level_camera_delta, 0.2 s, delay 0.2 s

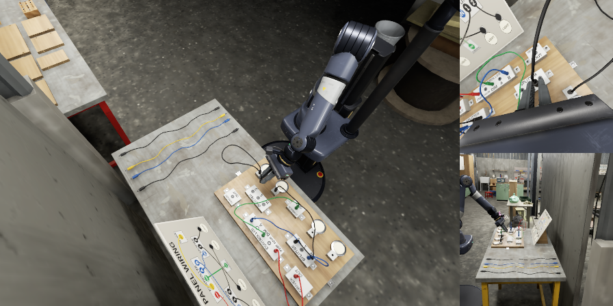R 158 870 382, -53 80 -27, -33 10 94, 11. Base. Camera 1008, 2 87 50, 100 -3 0

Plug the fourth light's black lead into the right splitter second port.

R485550490507489511489 B500500500
